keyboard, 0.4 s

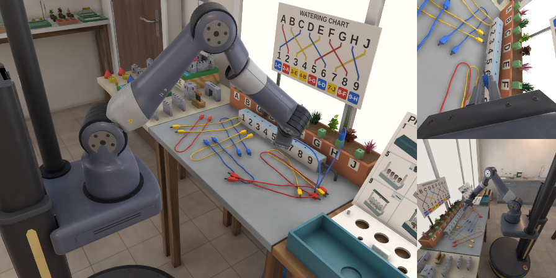R 249 610 1012, 5 67 74, 30 -72 63, 12. Base. Camera 1532, 1 53 85, 100 -1 0

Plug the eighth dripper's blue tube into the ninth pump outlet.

> d29 r16 s23 i2 q6 l25 x11
